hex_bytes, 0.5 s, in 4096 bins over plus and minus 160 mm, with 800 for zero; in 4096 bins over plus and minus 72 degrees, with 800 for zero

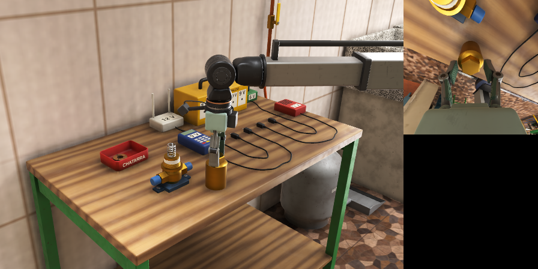R 48 514 981, 0 100 0, 25 0 97, 56. Camera 602, 1 42 91, 100 -2 0

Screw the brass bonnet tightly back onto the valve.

7FC7FF7CE800800800FD7
